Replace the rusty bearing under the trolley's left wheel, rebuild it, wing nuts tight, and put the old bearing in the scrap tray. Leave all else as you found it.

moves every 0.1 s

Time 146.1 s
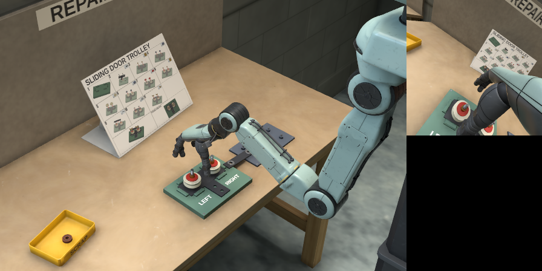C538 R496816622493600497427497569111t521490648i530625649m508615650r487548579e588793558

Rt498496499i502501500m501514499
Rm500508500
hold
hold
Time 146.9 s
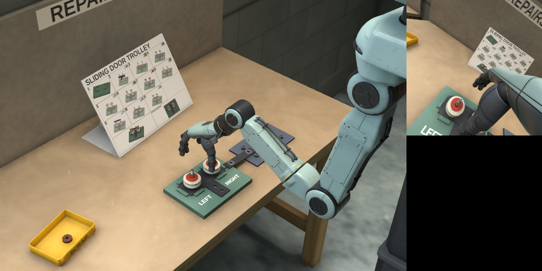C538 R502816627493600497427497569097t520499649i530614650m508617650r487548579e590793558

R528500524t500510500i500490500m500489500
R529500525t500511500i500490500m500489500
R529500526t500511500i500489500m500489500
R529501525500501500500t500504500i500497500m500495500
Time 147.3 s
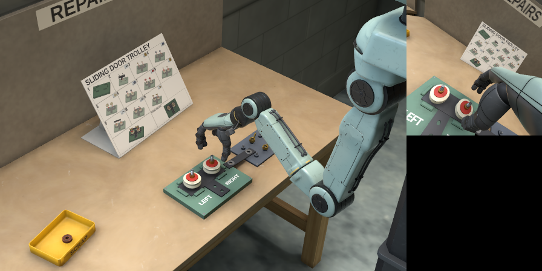C538 R513816636492600497427497569074t520510649i530603650m508605650r487548579e593794559

R529502525t500503500i500496500m500495500
R529504525t500499500i500499500m500499500
R528508525t500503500i500497500m500498500r500500498
R526514524t500501500i500499500m500498500r500500501
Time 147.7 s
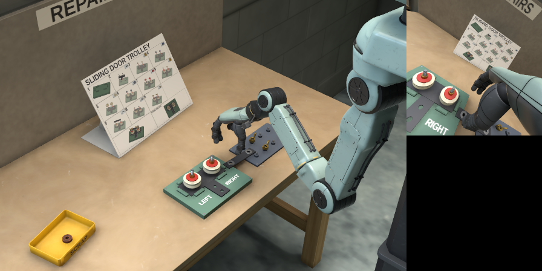C538 R527819648492600497428496569067t520513649i530599650m508601650r487548578e595793561

R524519521r500500501
R522524519t500504500i500498500m500497500r500501498
R518527515t500500499i501500500m500499500r500501500
R513527511t500504500i500497500m500497500r500500499
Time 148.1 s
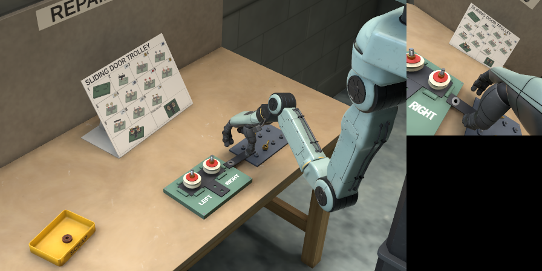C538 R535828655492600496428497569063t520515649i531598650m508598650r487549578e596793563

R507523505t500499500i500500499m500500499r500499502
R502516501m500501500
R500508500i500501500m500501500r500500501
hold
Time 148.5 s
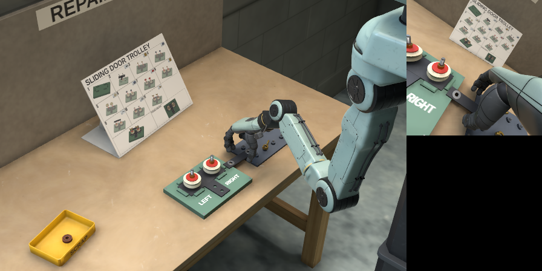C538 R537836657492600497428497569064t520515649i531598650m508598650r487548580e597793562

hold
R499504500t500502500i500498500m500498500
R499509500t500505500i500495500m500495500
R500510499t500509500i500492500m500492500
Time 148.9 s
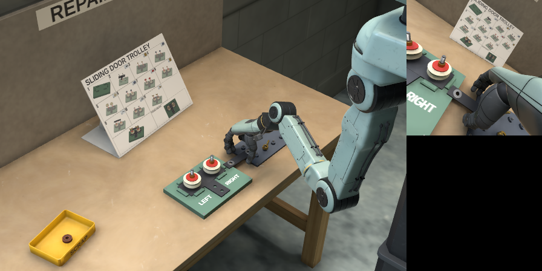C538 R537838657492600497428497569058t520518649i531595650m508595650r487548580e597794562

R500509500t500511500i500490500m500490500
R500506500t500501500i500499500m500499500
Rt500504499i500498499m500498499r500500497
Rt499500500i500498500m500498500r499500500
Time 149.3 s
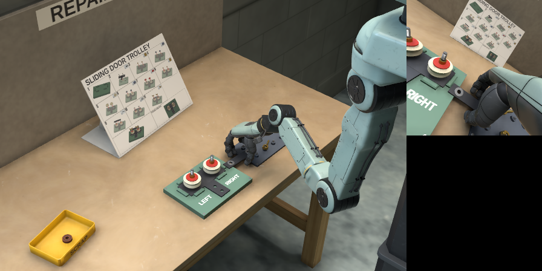C538 R537840657492600497428497569047t520523649i531590650m508590650r487549579e597794561

Rt500504500i500495500m500495500r500500501
Rt500499500i500500501m500500501
Rt500504500i500499500m500499500r500500499
Rt500501500i500498500m500498500r500499500
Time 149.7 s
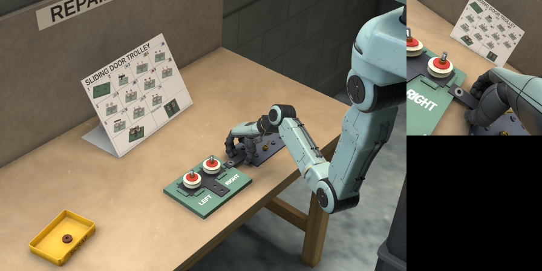C538 R537840657492600497428497569042t519526649i531587650m508587650r487548580e597794561

Rt500504500i500494500m500495500r500500501
Rt500504500m500495500r500500501
Rt500504500i500495500m500495500
Rt500504500i500494500m500495500
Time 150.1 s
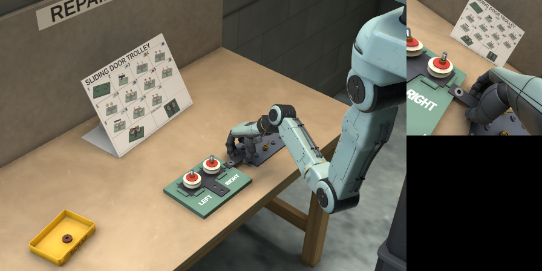C538 R537840657492600497428497569030t520531649i531580650m508581650r486548580e597794561

Rt500504500i500494500m500495500
Rt500504500i500499500m500495500
Rt500502499i500498499m500499499
Rt500507498i499496498m500498498r500500498
Rt501511497i499493498m500495497r500500496
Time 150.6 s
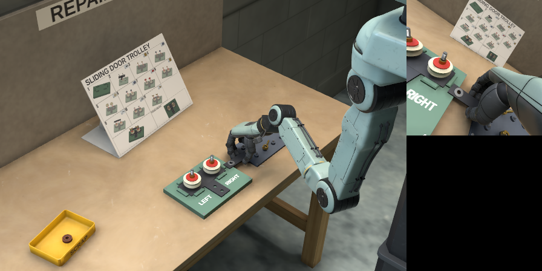C538 R537840657492600497428497569027t520532648i531578650m508578650r486548580e597794561

Rt501513497i499493498m500494498
Rr500500496
Rr500500497
Rr500500497
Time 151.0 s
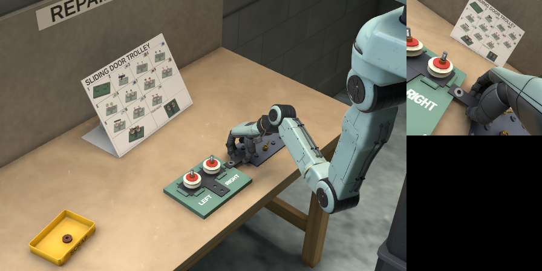C538 R537840657492600497428497569025t520533648i531577650m508577649r486548575e597794561

Rr500501497
R500498500
R500494500r500501497
R500487500
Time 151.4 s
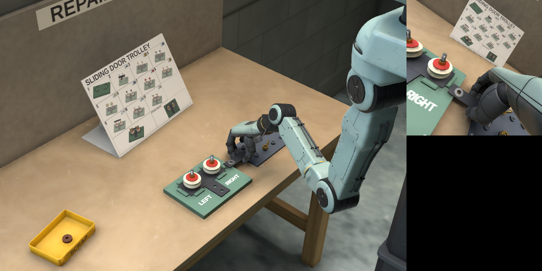C538 R537839657492600497428497569025t520533648i531577650m508577649r486549571e597794561

R500479500r500501497
R498473498
R493465494
R486461488500500499500r500502498
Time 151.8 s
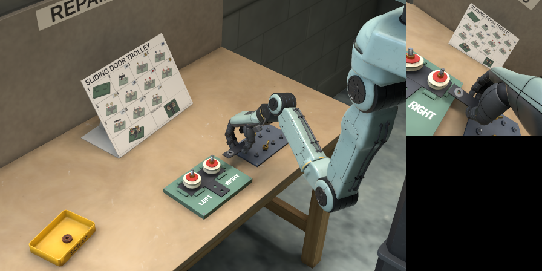C538 R536828656492600497428496569025t520533648i531577650m508577649r486550569e597793562

R476466480501500499500
R468475473501500498500
R463484469501499498500
R461491467502499498500
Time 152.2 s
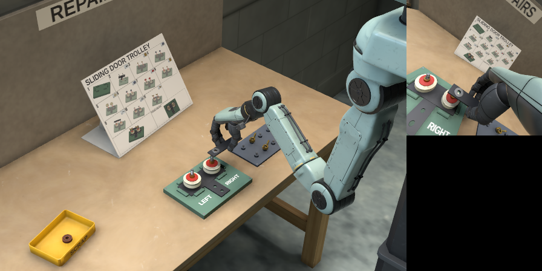C538 R523816645495600499428497569025t519533648i531577650m508577649r486552567e594793561

R461495467502499498500
R462496468502499499500
R468499473
R477504480501500500500
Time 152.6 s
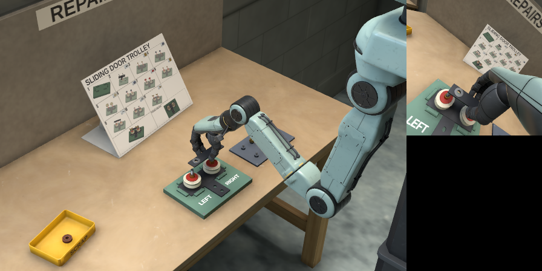C538 R507815632497600502427497569025t519533648i531577650m508577649r486552567e590793558

R487508490
R496509496
R500506500
hold
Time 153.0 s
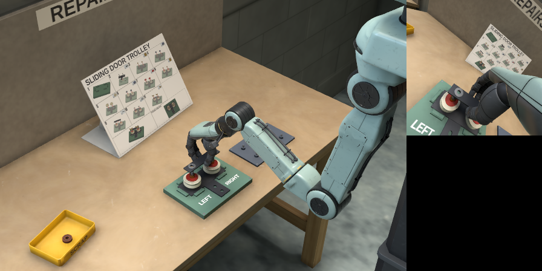C538 R503819629498600503427496569025t519533648i531577650m508577649r486552567e590794557

hold
hold
R501501500500500499500
R501502500
R500502500
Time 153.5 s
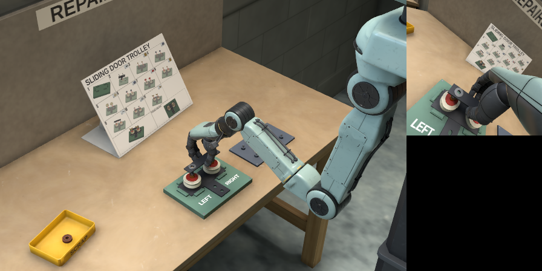C538 R504819629498600503427497569025t519533648i531577650m508577649r486552567e590793557

R500502500
hold
hold
hold
R500501500
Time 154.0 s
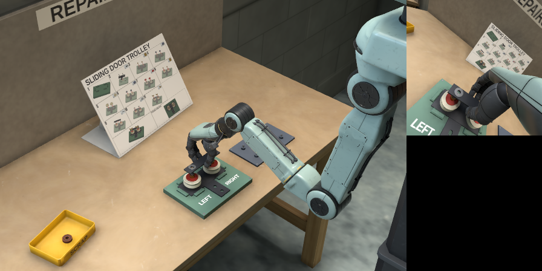C538 R503820629498600503427497569025t519533648i531577650m508577649r486552567e590794557

R500503500501500500500
R500504499
R500504499
R500505500
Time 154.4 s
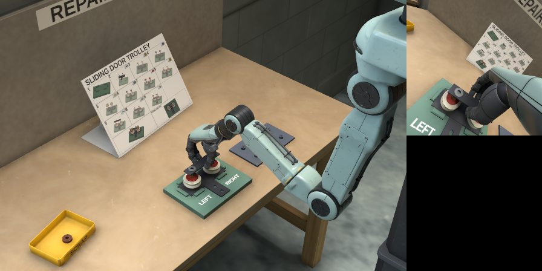C538 R503822629498600504427496569025t519533648i531577650m508577649r486552567e591794557

R501505500
R501505500
R500506500
R500506500
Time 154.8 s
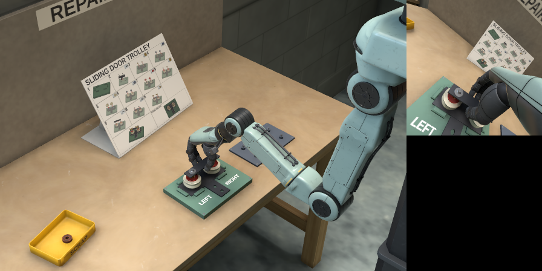C538 R504824629498600504427496569025t519533648i531577650m508577649r486552567e592794556

R500505500
R500503500
hold
hold
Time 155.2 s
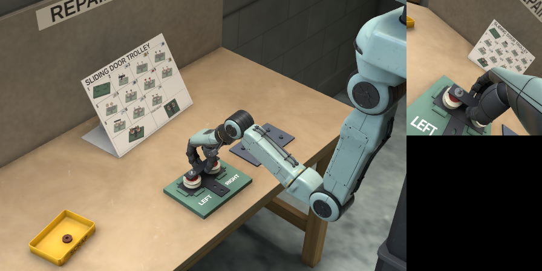C538 R504826629498600504427496569026t520532648i531577650m508578650r486552567e592794556

Rt501506498i500497499m500497499
Rt500499500i500499500m500499500
R500499500i500501500m500501500
hold
Rt500499500i500501500m500501500
Ri500502500m500502500
Rt500495500i500505500m500505500r500500501
Rt500495500i500507500m500507500r500498505
